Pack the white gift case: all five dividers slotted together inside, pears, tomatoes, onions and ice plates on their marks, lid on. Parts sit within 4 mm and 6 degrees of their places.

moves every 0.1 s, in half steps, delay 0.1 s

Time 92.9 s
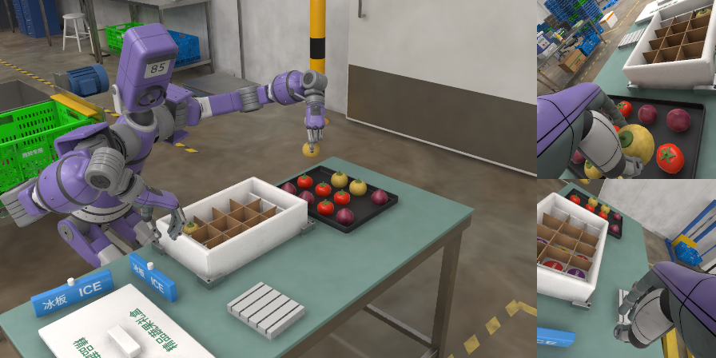C527 R434667515500600500591500542014t515532624i521562625m504562625r487562622e353651527 L528684671498600499499501600028t515483624i515425625m506456564r490457556e476662734

L434498418e501502497
L434504418e504498494
L432506418
L432506418
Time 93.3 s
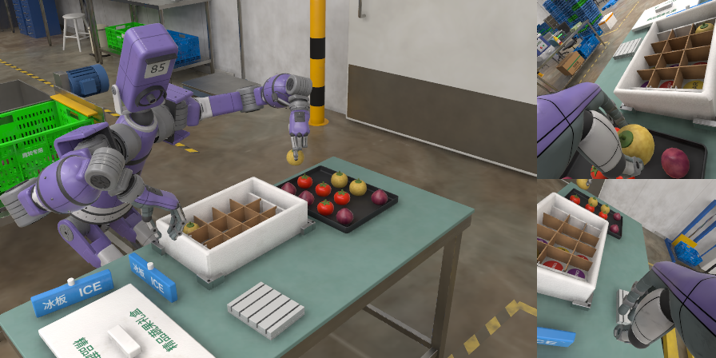C527 R434667515500600500591500542014t515532624i521562625m504562625r487562622e353651527 L514684653497600499499501600028t515483624i515425625m506456564r490457556e477662733

L431506416
L432506418
L435504419
L435504419e524498449
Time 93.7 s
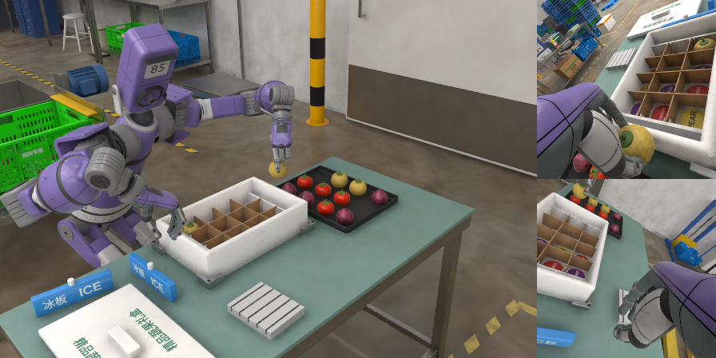C527 R434667515500600500591500542014t515532624i521562625m504562625r487562622e353651527 L499685635497600499499501600028t515483624i515425625m506456564r490457556e481664726

L435506419e523496447
L435506419
L432506418
L432506418
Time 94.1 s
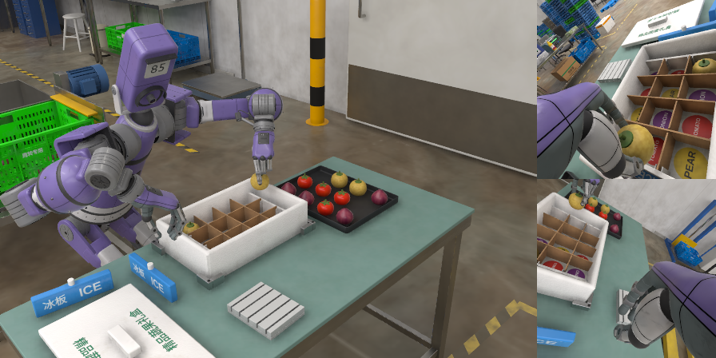C527 R434667515500600500591500542014t515532624i521562625m504562625r487562622e353651527 L487686620497600499499501600028t515483624i515425625m506456564r490457556e486664714

L433506420
L435504419e512494417
L435504419e507492414
L439508426e502496416
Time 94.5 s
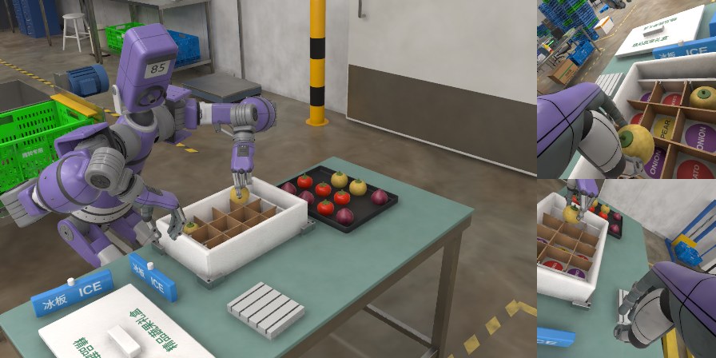C527 R434667515500600500591500542014t515532624i521562625m504562625r487562622e353651527 L470688600497600499499501600028t515483624i515425625m506456564r490457556e490663695

L451520441e498506435
L465532457e495514457
L481534477498502501500
L493530492
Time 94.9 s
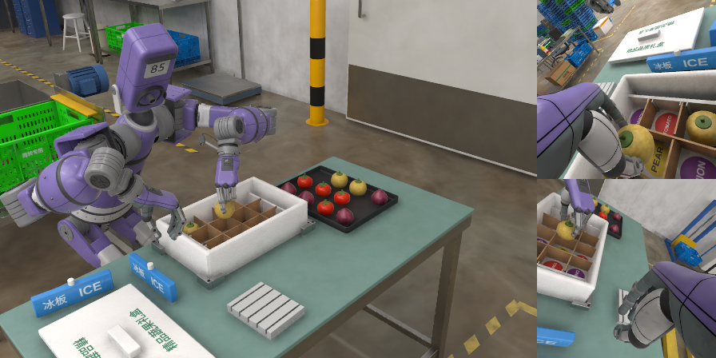C527 R434667515500600500591500542014t515532624i521562625m504562625r487562622e353651527 L461693588497600499499501600028t515483624i515425625m506456564r490457556e490664681

L498520501
hold
L500500500
hold
L500502500
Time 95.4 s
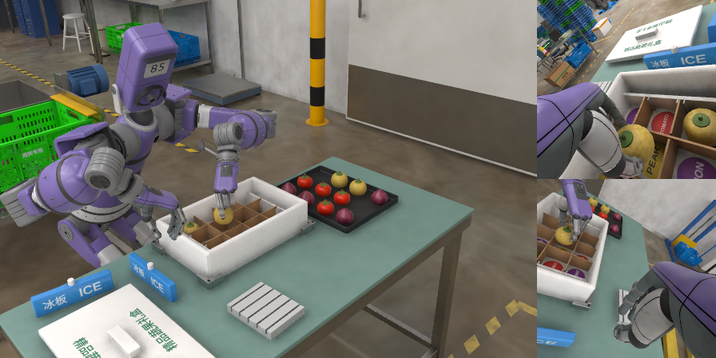C527 R434667515500600500591500542014t515532624i521562625m504562625r487562622e353651527 L460696587496600498500502600028t515483624i515425625m506456564r490457556e489667680

L500512500499498498500
L499526498
L499538498
L500544500
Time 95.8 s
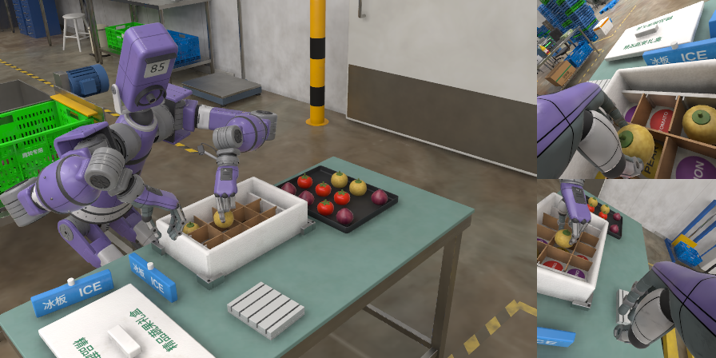C527 R434667515500600500591500542014t515532624i521562625m504562625r487562622e353651527 L460700587497600498499502600028t515483624i515425625m506456564r490457556e489668681

L501540502
L500532500
L500528500
L500520500
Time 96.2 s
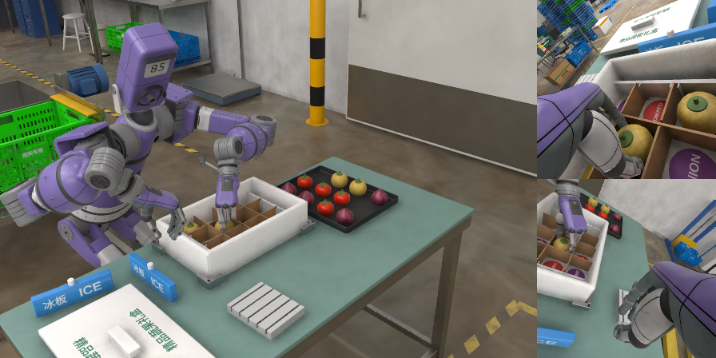C527 R434667515500600500591500542014t515532624i521562625m504562625r487562622e353651527 L460708587497600498499502600028t515483624i515425625m506456564r490457556e488674682

L500510500
hold
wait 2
Lt501491499i501508499m500499499
L500498500t500497500i500503500m500500499
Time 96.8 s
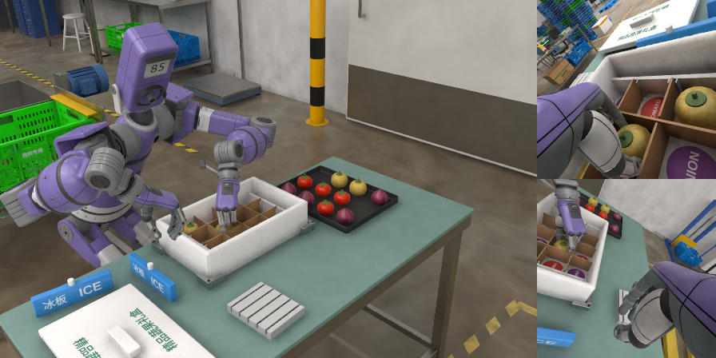C527 R434667515500600500591500542014t515532624i521562625m504562625r487562622e353651527 L460710587497600498499502600028t515483624i515425625m506456564r490457556e488675682

Lt500501500i500499500m500501500
L500496500t500501500i500499500m500501501
L500492500t500502500i500499500
L500486500t500502500i500498500
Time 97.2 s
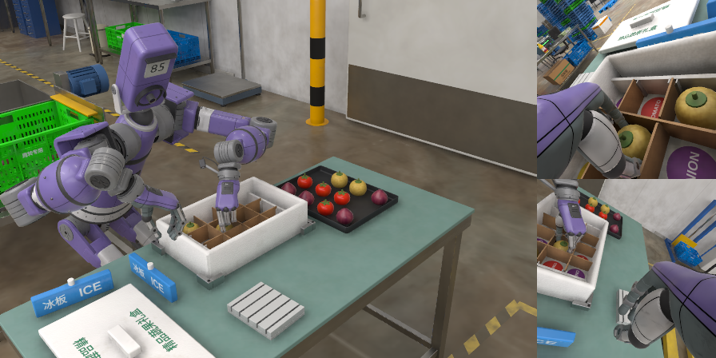C527 R434667515500600500591500542014t515532624i521562625m504562625r487562622e353651527 L460710587497600498499502600030t515484625i515423625m506456563r490457556e488675682

L501476502m500500501r500500501
L503462503m500500505r500501505
L512442510500496500500t500499500m500500506r500503506e509460507
L524428519500490500500t500499500m500500506r500502507
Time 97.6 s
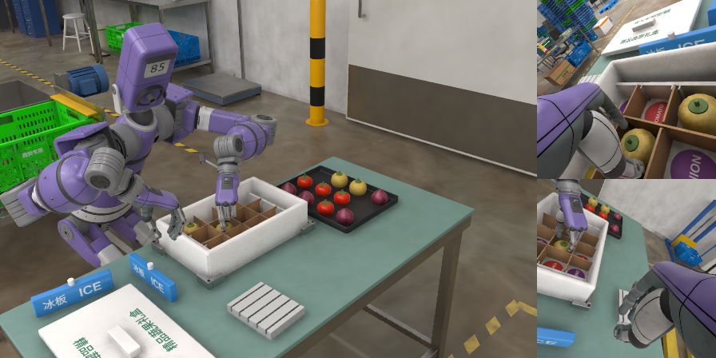C527 R434667515500600500591500542014t515532624i521562625m504562625r487562622e353651527 L460705588497600498499502600032t515486625i515422625m506456566r490458558e488672682

L543434537498484501500m500500505r500501505
L561448557499476503500m500500504
L573474567499472503500r500500502
L578496569501472502500
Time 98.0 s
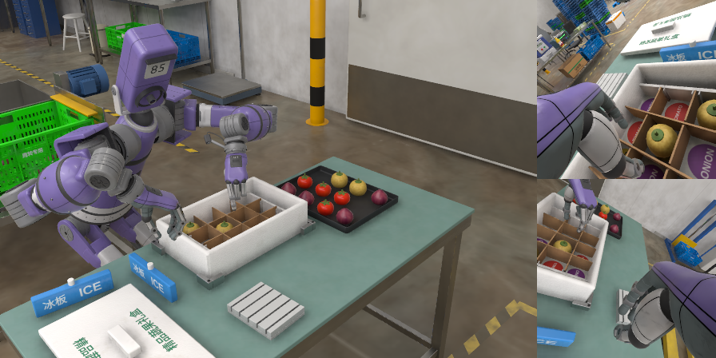C527 R434667515500600500591500542014t515532624i521562625m504562625r487562622e353651527 L469691595497600497487503599031t515485625i515422625m506456573r490460565e490664690

L580506573500470500500e488500585
L579508571498470501500e484498585
L578508569499470503500
L582508573501468502500
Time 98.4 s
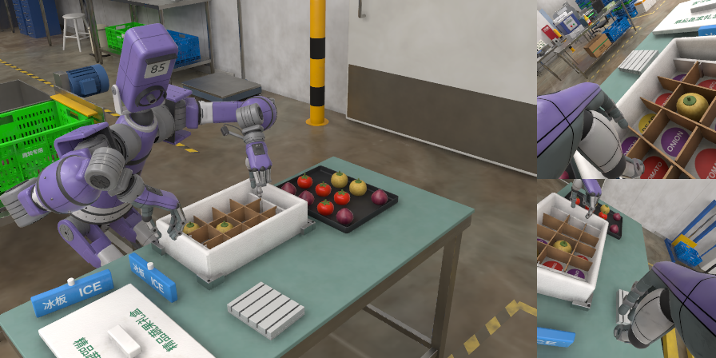C527 R434667515500600500591500542014t515532624i521562625m504562625r487562622e353651527 L486691611497600495466504594031t515485625i515422625m506456574r490460566e488664708

L582508573500470500500
L580508573500470500500
L577508572499470503500
L581508571498470501500
